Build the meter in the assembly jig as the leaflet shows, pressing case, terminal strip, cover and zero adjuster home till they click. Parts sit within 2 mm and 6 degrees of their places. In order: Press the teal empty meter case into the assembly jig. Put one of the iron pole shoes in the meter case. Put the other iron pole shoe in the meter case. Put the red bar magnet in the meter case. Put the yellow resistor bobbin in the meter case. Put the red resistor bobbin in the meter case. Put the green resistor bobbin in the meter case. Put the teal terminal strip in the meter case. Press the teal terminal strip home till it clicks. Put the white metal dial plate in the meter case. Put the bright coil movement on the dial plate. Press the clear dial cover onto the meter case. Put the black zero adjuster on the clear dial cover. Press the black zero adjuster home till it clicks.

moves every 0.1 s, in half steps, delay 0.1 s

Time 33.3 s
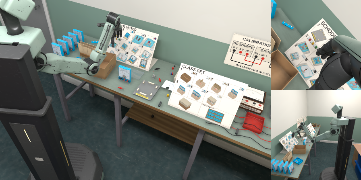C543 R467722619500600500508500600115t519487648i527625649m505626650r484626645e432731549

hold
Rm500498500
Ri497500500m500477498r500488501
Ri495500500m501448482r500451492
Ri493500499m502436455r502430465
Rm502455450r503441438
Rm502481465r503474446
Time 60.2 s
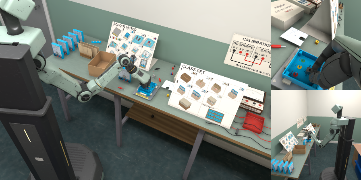C543 R524773554512597523588500453000t519543648i521571650m508554576r486552567e422759515

hold
hold
hold
R498500501501502498500
R495504503501506496500
R497506503501508496500
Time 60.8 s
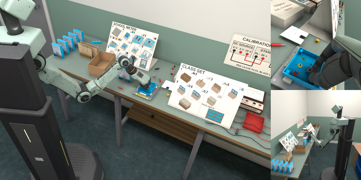C543 R524775554513596523588500452000t519543648i521571650m508554576r486552567e421759514

R499504502
hold
R499502502
R498502501
R496500499
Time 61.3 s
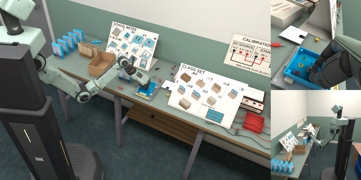C543 R524776555515596523586499449000t519543648i521571650m508554576r486552567e420760514

R499500498
R501500496t503513496
R502500499
R502500501
hold
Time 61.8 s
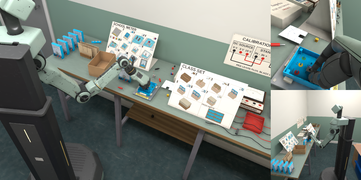C543 R524776555515596523586499449000t520543649i521571650m508554576r486552567e420760514

R499500502
hold
R498500499
hold
hold
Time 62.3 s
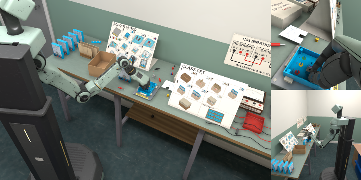C543 R524776555515596523586499449000t520543649i521571650m508554576r486552567e420760514

hold
R500500500t501507498i501493498
Rt500501500i500499500
Rt500499500i500501500
R500498500
Rt500499500i500501500
R500496500t500499500
Rt500496500i499504500
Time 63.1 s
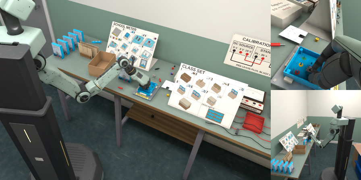C543 R524776555515596523586499449003t519541649i521573651m508554576r486552567e420760514

R498494499t500496500i499503500m500500502r500499503
R496478501m500501504r500498506
R493462504t500497500i500500499m500501504
R485462510m500501504r500499505
R477470515500500500500m500498506r500499505
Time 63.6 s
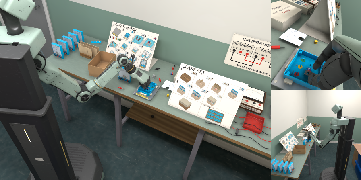C543 R523771555515596523586499449008t519538649i521576651m508555580r487550573e421759515

R483484510m499499504r500499505
Rm499500503
Rm500500503r500500502
Rm500500503
R500496500t500497500i500502500r500500501
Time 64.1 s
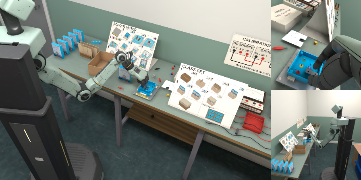C543 R520767557515596523586498449009t519537648i521576650m508554586r487549579e420759517

R498474501501500498500t500496500i500503500m500500502
R493450502
R473434507504498495500m500499501
R451430513506498491500m500499501
R428438520507498489500
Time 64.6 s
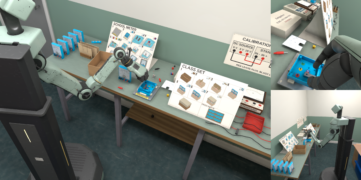C543 R517758558518595525586497450013t519533648i521578650m508553589r487549580e421758518

R415450524507496489500
R407462528509496490500
R405470530509496490500
R404474534508496492500
R405478538510496492500
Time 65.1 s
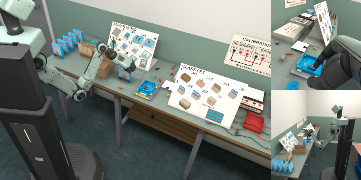C543 R495744565528590533587491452013t519533648i521579650m508553590r487549580e410763520

R406484541512496493500
R405488543512496493500
R408488547512494495500
R410490550514494495500
R410494554514494495500
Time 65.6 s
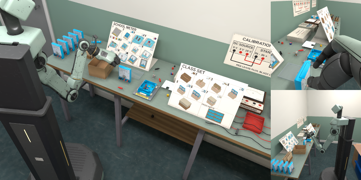C543 R469738576533584544588489454013t519533648i521579650m508553590r487549580e395767521

R414496557514494495500
R415498560516494496500
R417500562518494497500
R419502563518492497500
R420506565517492498500
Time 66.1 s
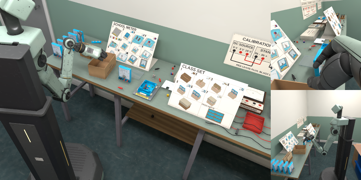C543 R445737592535574557589491456013t519533648i521579650m508553590r487549580e383769522

R424510564519492499500
R427514563521490499500
R438520552522490502500
R456524540520490501500
R478518521512492501500
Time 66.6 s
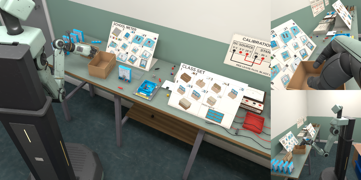C543 R424739610532562572592497461013t519533648i521579650m508553590r487549580e374770519

hold
R500500500
hold
hold
B500500496
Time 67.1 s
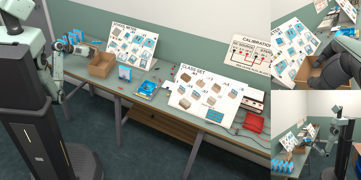C543 R421741613529558576593500465013t519533648i521579650m508553590r487549580e374771516

B500500489
B500500480
B500500473
R502500499 B500500466
B500500460
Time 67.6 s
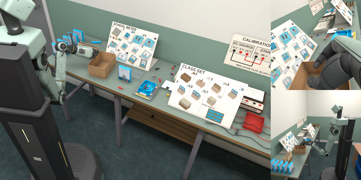C543 R431741609534558574591500458013t519533648i521579650m508553590r487549580e376771516

B500500454
B500500448
B500500444
B500500440
B500500438
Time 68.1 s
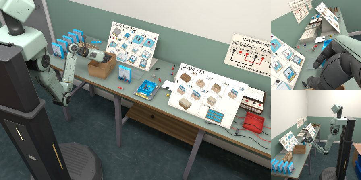C543 R458741595548558566581500441013t519533648i521579650m508553590r487549580e385771514

R501500498 B500500436
B500500435
B500500435
B500500436
R500500500501502498500 B500500438
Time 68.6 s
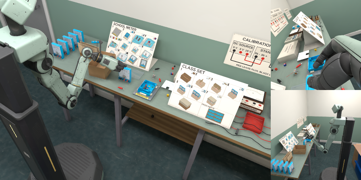C543 R487741569563558552564500423013t519533648i521579650m508553590r487549580e396771509

B500500441
R499500502500500500500 B500500445
B500500449
B500500455
B500500461
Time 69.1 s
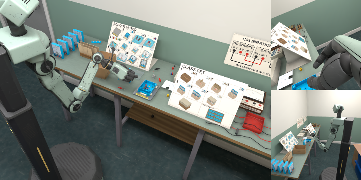C543 R506741542573558537545500411013t519533648i521579650m508553590r487549580e405771502

B500500468
B500500475
R499500502 B500500482
R499500504 B500500490
B500500496
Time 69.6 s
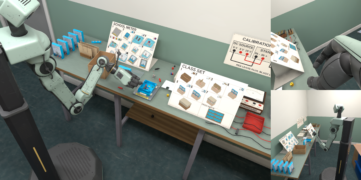C543 R513741528576558530536500407013t519533648i521579650m508553590r487549580e409771498

B502500495
B505500489
B508500483
B510500476
R501500498 B513500470
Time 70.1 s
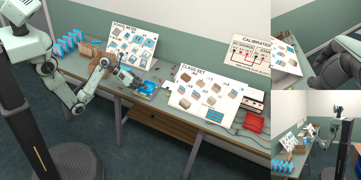C543 R517741523577558526532500405013t519533648i521579650m508553590r487549580e412771498

B515499464
B517499458
B519499454
R501500498 B522499450
R501500498 B524499446
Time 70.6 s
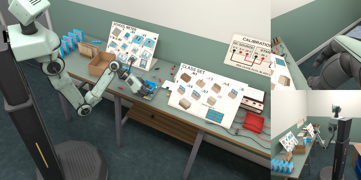C543 R532741504581558513516500401013t519533648i521579650m508553590r487549580e423771497

B525499442
B525498439
B527498436
B528498436
B528498435
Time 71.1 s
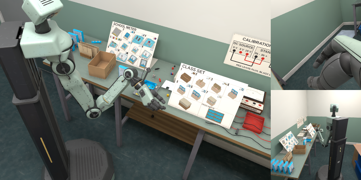C543 R549741473581558494493500400013t519533648i521579650m508553590r487549580e440771491

B528498434
B528498434
B528498435
B527498437
B526498439
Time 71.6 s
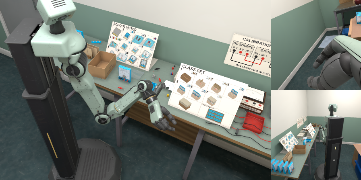C543 R558741435577558473467500406013t519533648i521579650m508553590r487549580e458771480

B525498442
B524498445
B522499449
B520499453
B518499456
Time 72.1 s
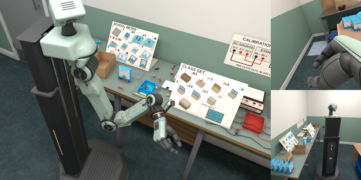C543 R558741402569558457448500415013t519533648i521579650m508553590r487549580e471771468

B516499461
B514499467
B512499473
B509499479
R501500502 B505499486
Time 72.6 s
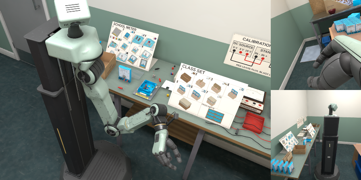C543 R555741382563558448437500422013t519533648i521579650m508553590r487549580e477771458

B503499492
hold
hold
hold
hold
R507500504498488506500 B500500500
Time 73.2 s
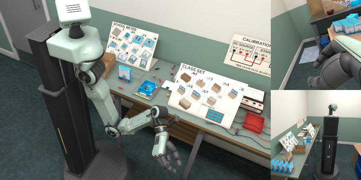C543 R554741380562558447435500424013t519533648i521579650m508553590r487549580e478771457

R518504509499474512500
R535510522495464511500
R556514536491456510500
R572518547486454506500
R579522551483454502500
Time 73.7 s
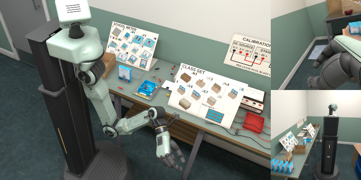C543 R562743385569562462458492410013t519533648i521579650m508553590r487549580e474772458

R583524554484456498500
R583524554485460494500
R582524556485462494500
R582524558485464494500
R584524558486466496500
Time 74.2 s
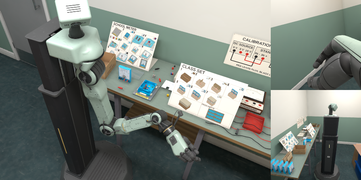C543 R586750401580557482495477403013t519533648i521579650m508553590r487549580e469774461

R584524558490468499500
R584524558491468502500
R582522558491468504500
R581524560494468507500
R581524561495468511500
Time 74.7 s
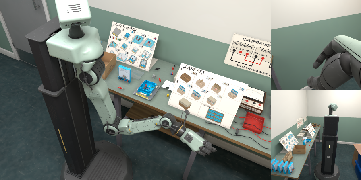C543 R607756416582557500522467408013t519533648i521579650m508553590r487549580e476772461

R583522562496468515500
R583522562497468518500
R583522562497466520500
R581524561498466522500
R582524564499466527500
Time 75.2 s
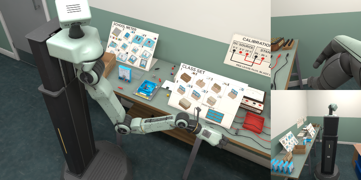C543 R631764436569569522556469423013t519533648i521579650m508553590r487549580e494766458

R580524563500466529500
R570520554503468528500
R558518545503472526500
R548516538501474525500
R538514529502476523500
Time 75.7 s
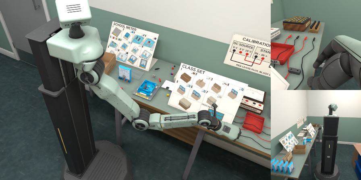C543 R650771452540583540582488444013t519533648i521579650m508553590r487549580e518750456

R524510517501480519500
R511504507
R502498501501498502500
hold
hold
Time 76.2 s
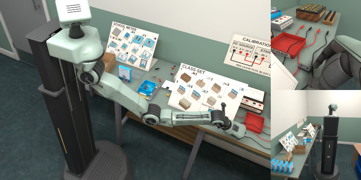C543 R655773457522587545590500456013t519533648i521579650m508553590r487549580e530738454

R519506507502500499500
R539512515507498496500
R542518520512498493500
R536526520515498492500
R528528518514498494500
